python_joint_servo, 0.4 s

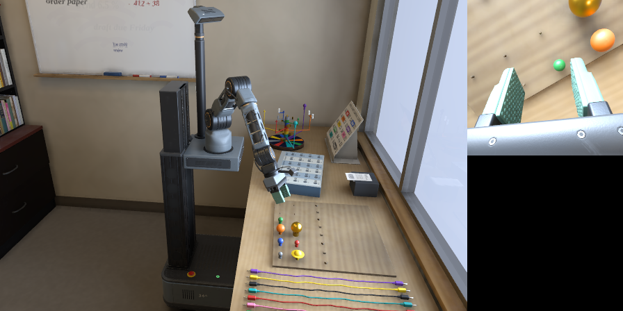R joints 58 41 97 43 22 -74, 398 -457 122, 44 -23 -87, -37 -93 6, 52. Torso joints 573. Base. Camera 351 -1809 896, -11 91 -40, 99 12 1
arm.servo_j([1.016, 0.716, 1.685, 0.747, 0.379, -1.298])
arm.gripper.move(0.052)
torso.move(0.573)
base.move(0.000, 0.000, 0.000)

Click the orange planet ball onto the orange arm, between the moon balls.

arm.servo_j([1.115, 0.971, 1.325, 0.712, 0.489, -1.215])
